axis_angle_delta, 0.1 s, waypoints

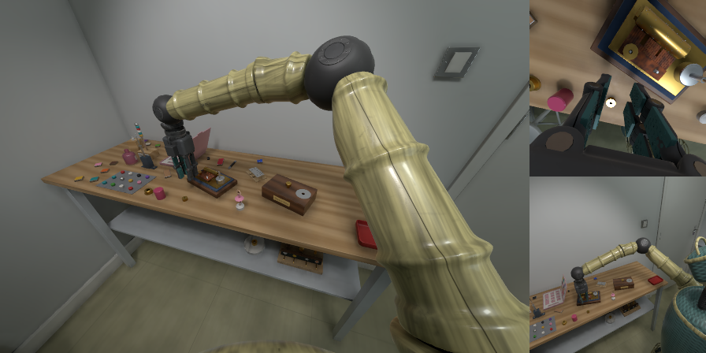R 710 275 94, 0 0 -100, -33 -94 0, 30. Head -2 35. Camera 139 -3 468, 82 -2 -57, -3 -100 0

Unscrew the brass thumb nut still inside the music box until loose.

position: 2.4 -0.9 0.2; rotation: 0.00 -0.02 -1.00 27.3
head: 0.5 0.0
